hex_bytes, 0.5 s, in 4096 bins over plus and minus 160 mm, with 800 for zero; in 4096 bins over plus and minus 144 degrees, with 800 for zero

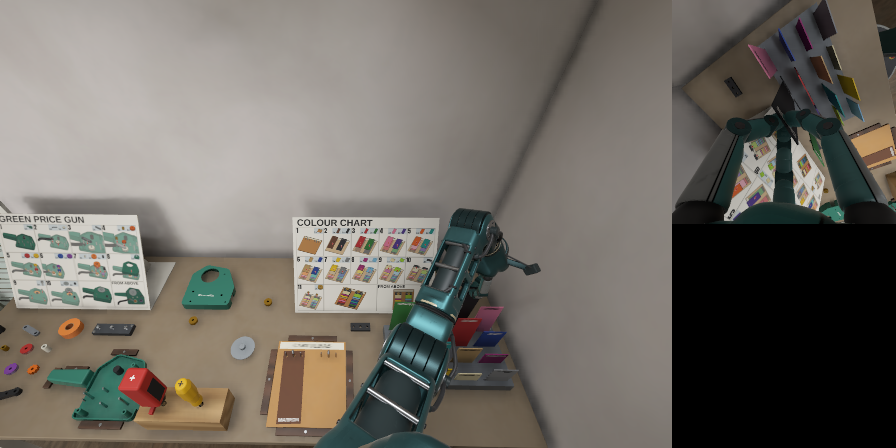R 330 611 429, 8 100 -3, -88 5 -47, 0, tips 0 -6 151, 8 5 152, -5 3 151. Base. Head -55 43. Camera 841, 0 68 73, 100 0 0

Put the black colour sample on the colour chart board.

90DA4B3B267C6B78F3B188007F980D8008008007FC80880F800800800800800
